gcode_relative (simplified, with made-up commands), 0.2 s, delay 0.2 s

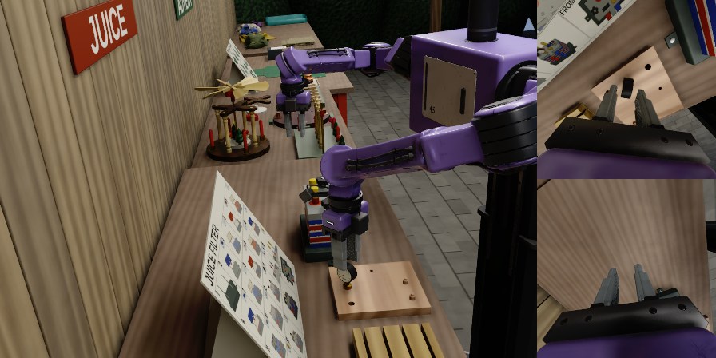R 351 -434 1032, -1 0 -100, -86 51 0, 30. L 443 137 941, 0 -1 -100, -87 -49 0, 33. Base. Camera 817 1016 1548, -23 -89 -40, -96 28 -8

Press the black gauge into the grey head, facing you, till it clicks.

T2 G91 G1 X0.1 Y0.0 Z-10.8
